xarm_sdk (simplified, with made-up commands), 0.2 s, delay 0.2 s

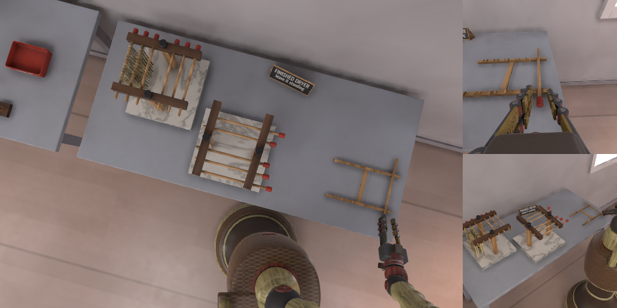R 250 -502 59, 76 -22 -62, -28 -96 0, 34. Base. Camera 447 162 1412, 7 0 -100, -1 -100 0
arm.set_servo_cartesian([249.9, -502.0, 58.6, 179.7, -51.9, -15.8])
arm.set_gripper_position(216)
base.move(0.0, 0.0, 0.0)

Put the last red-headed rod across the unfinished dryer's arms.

arm.set_servo_cartesian([250.6, -501.8, 33.5, 179.6, -51.8, -15.9])
base.move(-0.1, -0.1, 0.0)
